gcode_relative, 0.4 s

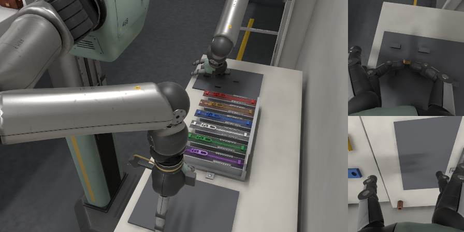R 378 -388 122, 1 1 -100, 1 100 1, 126, tips 0 -76 145, 23 102 130, 0 74 147, -23 103 129. L 331 338 14, -11 61 -78, 99 10 -6, 10, tips 0 17 129, 23 -93 136, 0 -11 131, -23 -93 136. Base. Camera 511 -760 761, -23 70 -67, 95 31 0

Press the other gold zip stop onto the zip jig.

T2 G91 G1 X-0.4 Y0.7 Z6.5 A-9.2 B-0.5 C0.6 S0.0
T2 M100 (index) 0.0 1.2 1.0
